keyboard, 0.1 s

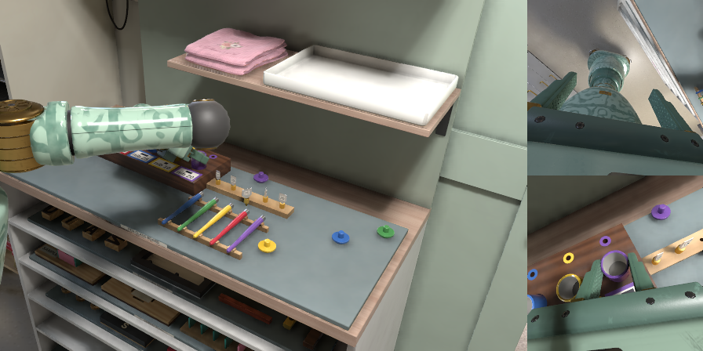R -141 666 1181, 54 66 52, 69 0 -72, 39. L -658 396 1010, 0 100 0, 99 0 13, 110. Base. Camera 1609, 2 52 85, 100 -5 0

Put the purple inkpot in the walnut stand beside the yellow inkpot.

R> f2 x10
